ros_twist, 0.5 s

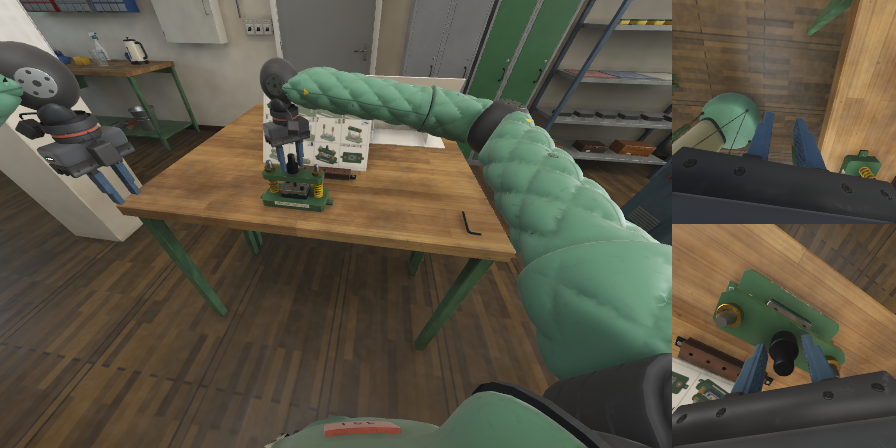R 752 -18 990, 0 0 -100, -38 92 0, 43. L 623 340 1030, 0 0 -100, 86 -50 0, 26. Camera 143 -15 1313, 71 -16 -69, -21 -98 0

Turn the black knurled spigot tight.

right_twist: {linear: {x: 0.001, y: 0.001, z: 0.000}, angular: {x: 0.00, y: 0.00, z: 0.01}}
right_gripper: {position: 0.000}
left_twist: {linear: {x: 0.000, y: -0.001, z: 0.000}, angular: {x: 0.00, y: 0.00, z: 0.00}}
left_gripper: {position: 0.026}
